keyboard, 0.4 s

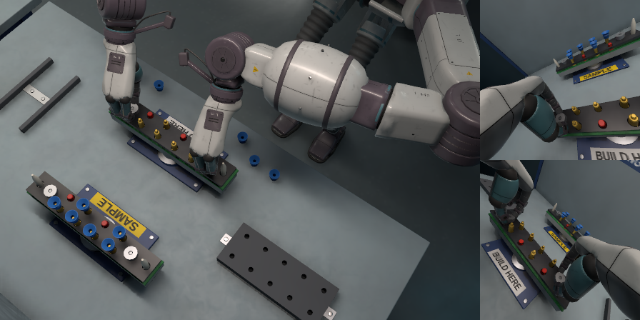R -234 956 618, 0 100 1, -24 1 -97, 8, tips 19 38 153, 24 79 154, 8 55 88. L -50 955 483, 1 100 -2, 25 1 97, 9, tips 24 -37 153, 23 -77 154, 9 -54 89. Base. Camera 1058, 2 89 45, 100 -2 0

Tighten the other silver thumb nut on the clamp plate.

R> a1 e38 j1 x8 thumb 2 -4 2 index -1 5 2 middle 0 0 -5 L> f1 e38 x9 thumb -3 2 1 index 0 -1 1 middle 0 0 -5
